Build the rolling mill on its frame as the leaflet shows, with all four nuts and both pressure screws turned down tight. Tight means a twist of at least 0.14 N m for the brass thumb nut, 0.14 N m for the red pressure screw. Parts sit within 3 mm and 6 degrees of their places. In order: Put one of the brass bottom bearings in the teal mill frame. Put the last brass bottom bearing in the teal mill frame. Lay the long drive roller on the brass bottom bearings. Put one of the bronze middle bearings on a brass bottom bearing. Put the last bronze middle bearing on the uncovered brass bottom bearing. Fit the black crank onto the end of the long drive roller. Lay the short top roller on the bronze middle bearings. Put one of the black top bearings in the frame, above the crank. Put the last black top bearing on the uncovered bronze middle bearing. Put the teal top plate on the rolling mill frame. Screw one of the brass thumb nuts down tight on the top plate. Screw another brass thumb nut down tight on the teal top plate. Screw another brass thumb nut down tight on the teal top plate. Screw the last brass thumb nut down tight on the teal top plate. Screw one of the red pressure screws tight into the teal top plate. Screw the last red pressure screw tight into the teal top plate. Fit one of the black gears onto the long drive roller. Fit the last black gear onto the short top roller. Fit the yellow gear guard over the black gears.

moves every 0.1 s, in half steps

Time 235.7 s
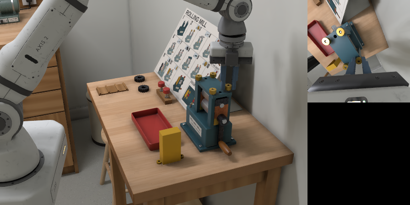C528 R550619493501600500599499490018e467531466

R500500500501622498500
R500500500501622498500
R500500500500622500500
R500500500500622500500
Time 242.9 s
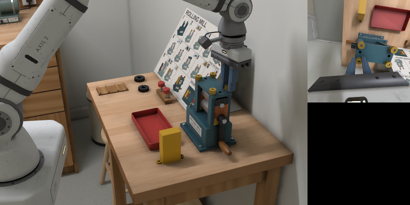C528 R550619493500600500448500585019e467531466

hold
R500500500500450500510
R500500500500400500508
R500500500500374500500
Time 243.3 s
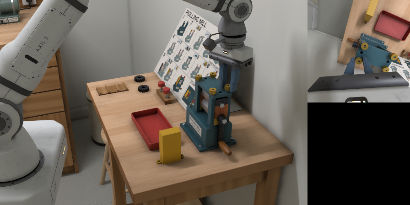C528 R550619493500600500423500564029e467531466

R500500500500374500500
R500500500500372500500
R500500500500372500500
R500500500500372500500
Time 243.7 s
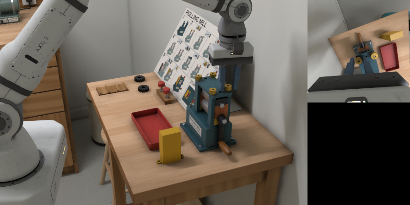C528 R551620493501600500402501481027e467531466

R500498500500372500500
R500498500500372500500
R500500500500372500500
R500500500500372500500
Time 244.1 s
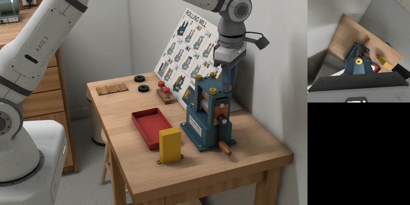C528 R551619493501600500454501411027e467531466

R500500500500372500500
R500500500500374500500
R500500500498374499500
R500500500498372499500
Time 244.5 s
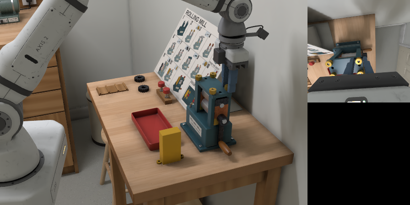C528 R551620493501600500540500408027e467531466

R499498502499372502500
R500498500499372502500
R500500500500372500500
R498500499500372500500
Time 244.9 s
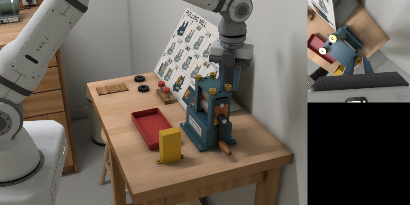C528 R551619493501600500593499463027e467531466

R498500499500372500500
R500500500498372499500
R500500500500372500500
R497498500500372500500
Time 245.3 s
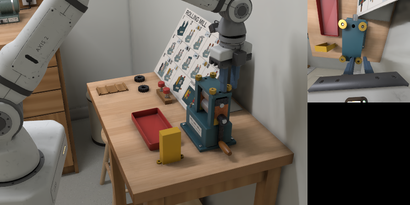C528 R551620493501600500581499559027e467531466

R498498499500372500474
R500500500500372500500
R500500500500390500500
R500500500500472500500
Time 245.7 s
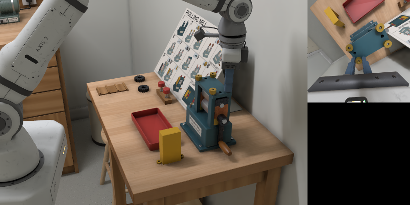C528 R550620493501600500508500600019e467531466

R500500500500564500500
R500500500500616500500
R500500500500628500500
R500500500500628500500
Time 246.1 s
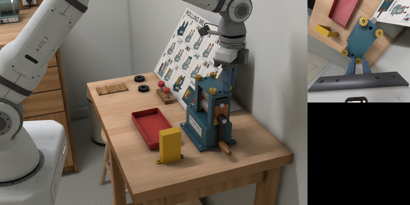C528 R550620493501600500564500577019e467531466

R500500500500628500500
R500500500500628500500
R500500500500628500500
R500500500500628500500
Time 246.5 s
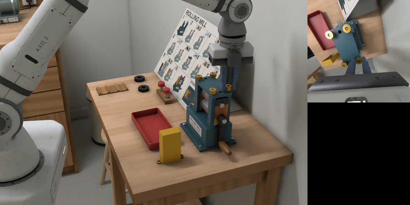C528 R550620493501600500600499498019e467531466

R500500500500628500500
R500500500500628500500
R500500500500626500500
R500500500500626500500
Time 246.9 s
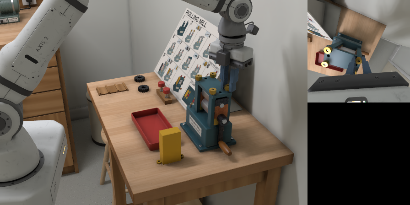C528 R550620493501600500561500421019e467531466

R500500500500628500500
R500500500500628500500
R500500500500628500500
R500500500500628500500
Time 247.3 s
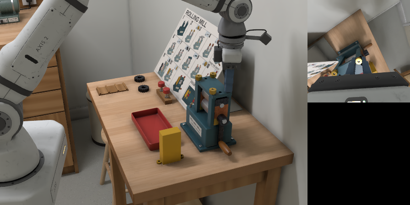C528 R550620493501600500477500403019e467531466

R500500500500628500500
R500500500500628500500
R500500500500628500500
R500500500500628500500
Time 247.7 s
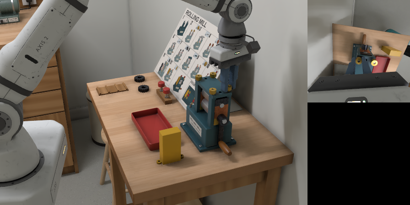C528 R550620493501600500410501457019e467531466

R500500500500628500500
R500500500500628500500
R500500500500628500500
R500500500500628500500
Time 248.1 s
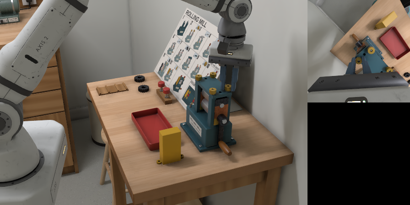C528 R550620493501600500410501544019e467531466

R500500500500612500510
R500500500500528500508
R500500500500436500500
R498498499500384500500
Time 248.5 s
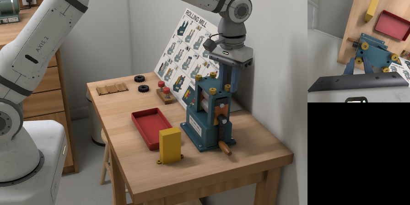C528 R551620493501600500430501572027e467531466

R498498499500374500500
R500498500500372500500
R500500500500372500500
R500500500500372500500
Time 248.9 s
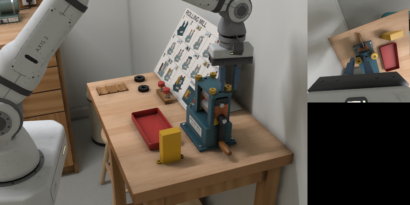C528 R551620493501600500402501481027e467531466

R500500500500372500500
R500500500500372500500
R500500500498372499500
R500500500498372499500
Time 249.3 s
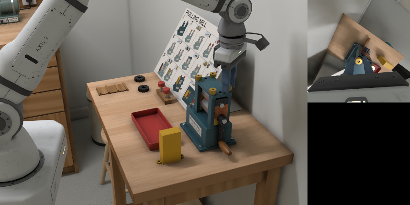C528 R551620493501600500454501411027e467531466

R500498500499372502500
R500500500499372502500
R500500500500372500500
R500500500500372500500
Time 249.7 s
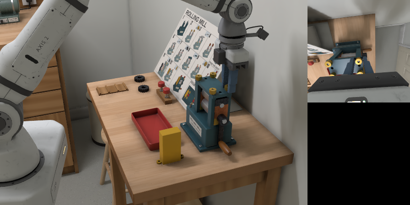C528 R551620493501600500530500405027e467531466

R500498500500374500500
R500500500500374500500
R499500502500372500500
R497498500498372499500
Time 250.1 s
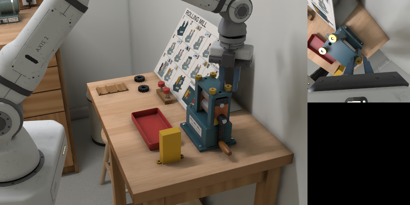C528 R551620493501600501596499474027e467531466

R500500500498372499500
R500500500500372500500
R500500500500372500500
R498498499500372500500
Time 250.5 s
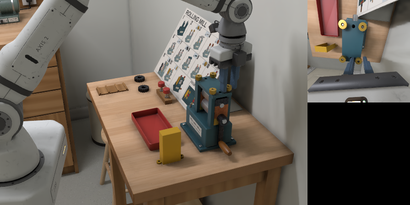C528 R551620493501600500581499559027e467531466

R498498499500372500474
R500500500500372500500
R500500500500380500500
R500500500498422499500
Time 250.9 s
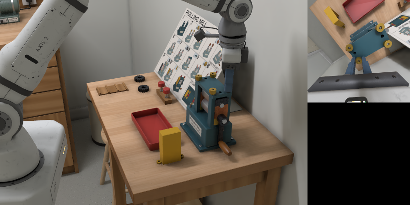C528 R551620493501600500506500600019e467531466

hold
R500500500500494500500
hold
hold
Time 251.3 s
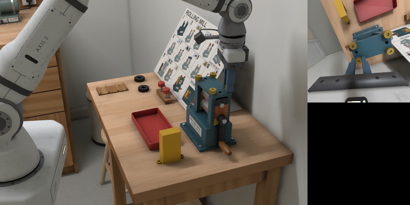C528 R551620493501600500492500600019e467531466

hold
hold
R500500500500550500500
R500500500500600500500
R500500500500626500500
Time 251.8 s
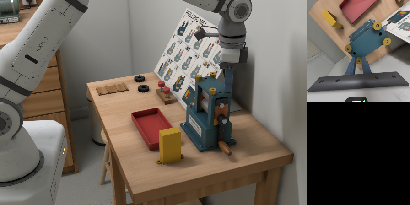C528 R551620493501600500535500594019e467531466

R500500500500628500500
R500500500500628500500
R500500500501628498500
R500500500501628498500
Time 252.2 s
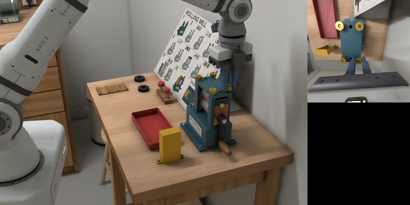C528 R551620493501600500595499532019e467531466

R500500500500628500500
R500500500500628500500
R500500500500628500500
R500500500500628500500
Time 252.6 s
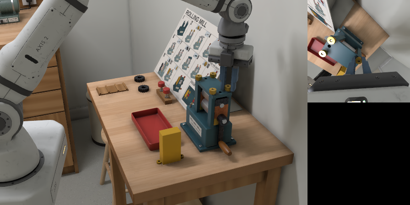C528 R550620493501600500584499446019e467531466

R500500500501628498500
R500500500501628498500
R500500500500628500500
R500500500500628500500
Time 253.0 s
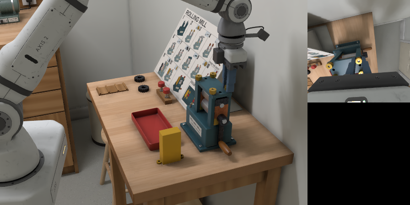C528 R550620493501600500510500401019e467531466

R501500498500628500500
R501500498500628500500
R501500498501628498500
R501500498501628498500
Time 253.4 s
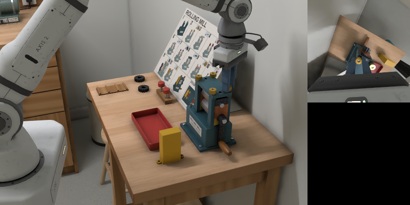C528 R550620493501600500429500430019e467531467

R501500498501626498500
R500500500500626500500
R500500500500628500500
R498500499501628498500
